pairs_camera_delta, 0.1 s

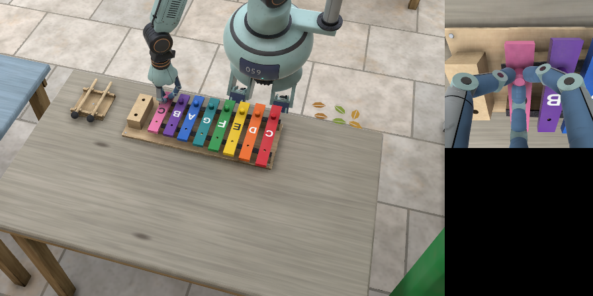R -190 -172 1587, 0 60 80, 70 57 -43, 11, tips 0 -13 144, 12 7 145, -11 6 145. Base. Camera 1235, 0 -60 -80

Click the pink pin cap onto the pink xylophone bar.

position x=+1 y=-1 z=-1 grip=-11 thumb thumb_x=+0 thumb_y=+7 thumb_z=-4 index index_x=-11 index_y=-6 index_z=-6 middle middle_x=+10 middle_y=-6 middle_z=-6 | base forward=+0 left=+0 turn_left=+0.0
